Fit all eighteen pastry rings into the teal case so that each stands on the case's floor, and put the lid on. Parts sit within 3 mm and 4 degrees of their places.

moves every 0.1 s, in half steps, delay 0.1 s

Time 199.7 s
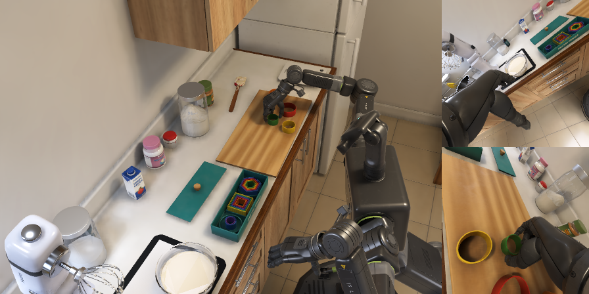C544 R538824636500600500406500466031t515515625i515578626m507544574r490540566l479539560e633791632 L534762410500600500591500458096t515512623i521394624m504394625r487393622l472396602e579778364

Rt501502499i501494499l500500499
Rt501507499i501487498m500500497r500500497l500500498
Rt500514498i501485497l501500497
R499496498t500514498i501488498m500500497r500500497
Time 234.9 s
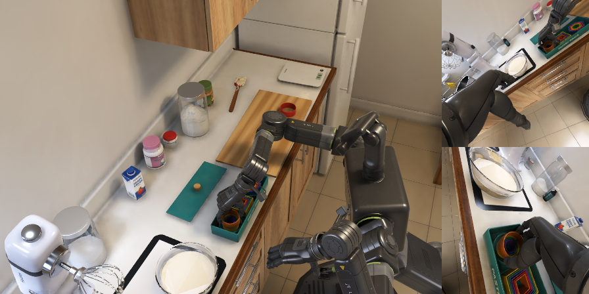C544 R488820494500600500406500465041t516509625i515584625m507545562r490543556l478542551e533786578 L533763410500600500591500457096t515512623i521394624m504394625r487393622l472396602e579778364

R503510503t499514499
R503508503
R501510502
R501510502
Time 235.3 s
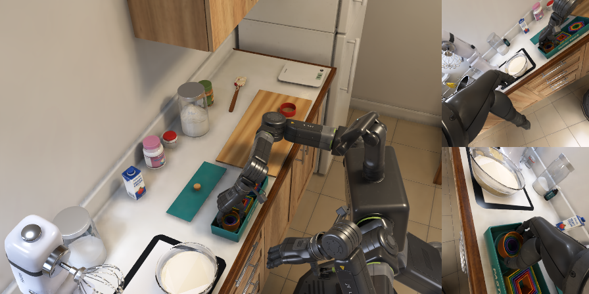C544 R488822494500600500406500465041t515509625i515584625m507545562r490543556l478542551e533787578 L533763410500600500591500458096t515512623i521394624m504394625r487393622l472396602e579778364

R501510502
R503510503
R504508502
Re501492502
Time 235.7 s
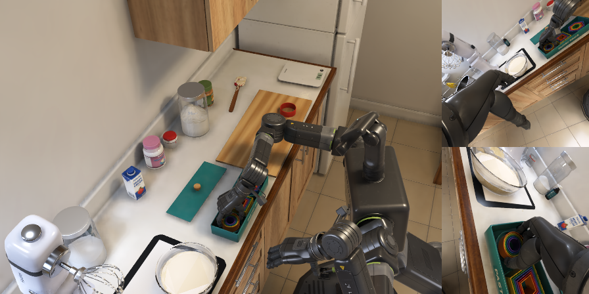C544 R488825494500600500406500465041t515509625i515584625m507545562r490543556l478542551e533789579 L533763410500600500591500458096t515512623i521394624m504394625r487393622l472396602e579778364

hold
hold
hold
Rt501512499i501487499
R501498502t500505500i500495500
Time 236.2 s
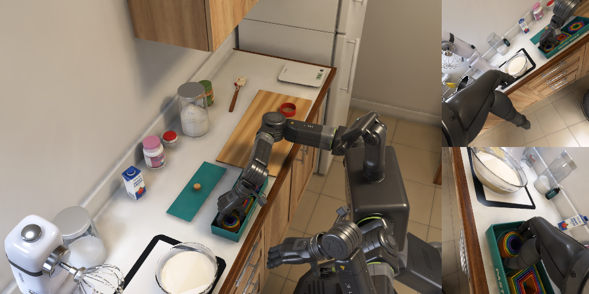C544 R488825494500600500406500465041t515508624i515584625m507545562r490543556l478542551e533787579 L533763410500600500591500458096t515512623i521394624m504394625r487393622l472396602e579778364

Rt500499500i500501500
R501498502t500499500
Rt500498500i500502500
Rt500498500i500502500
Rt500496500i500505500m500500501
